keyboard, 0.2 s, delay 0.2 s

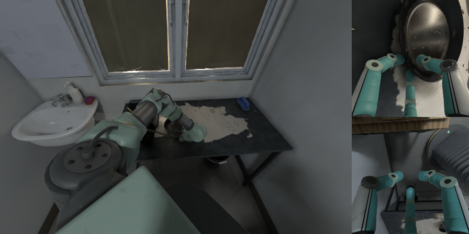R 479 415 -174, 0 100 -1, -88 1 47, 32, tips 0 -24 147, 21 12 147, -21 12 146. L 55 696 561, -25 78 57, -31 -63 72, 26, tips 0 21 146, 18 -10 146, -18 -11 147. Base. Head 46 43. Camera 719, 0 68 73, 100 0 0

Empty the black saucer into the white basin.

R> x1 L> x16 thumb 0 -4 0 index -3 1 0 middle 4 2 0
